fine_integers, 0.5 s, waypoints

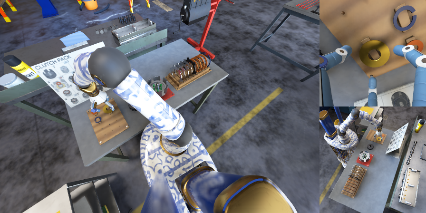R 457 287 64, -1 1 -100, 79 61 0, 86, tips 0 -51 147, 45 25 147, -44 25 147. Base. Camera -3 122 689, 42 -21 -88, -45 -89 0
45735,28719,6387,-13822,-28071,-71,8646,0,-5111,14665,4473,2540,14676,-4435,2548,14689,0,0,0

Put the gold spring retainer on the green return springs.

46563,28881,2338,-13819,-28074,-103,8689,0,-5136,14666,4506,2550,14677,-4463,2573,14690,-6,5,-1
